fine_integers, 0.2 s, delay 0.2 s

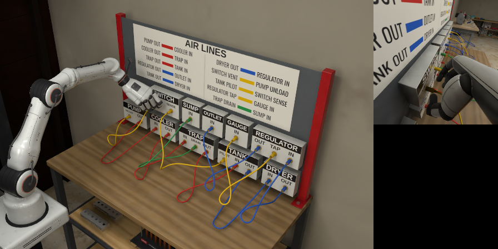R 821 -22 232, 47 -1 -88, -1 -100 0, 25, tips 23 35 155, 23 101 156, 9 62 105, -14 57 90, -31 56 83. Base. Camera -508 -1279 1251, 67 52 -53, 62 -79 0
82148,-2225,23195,30421,-203,7687,2492,2345,3513,15549,2339,10080,15646,881,6189,10454,-1395,5749,8959,-3104,5642,8306,0,0,0

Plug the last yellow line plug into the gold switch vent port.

76429,-2126,26607,30447,-215,7582,3027,2310,3106,15628,2295,10230,15839,911,6217,10504,-1393,5750,9345,-3025,5577,8426,-5,1,1
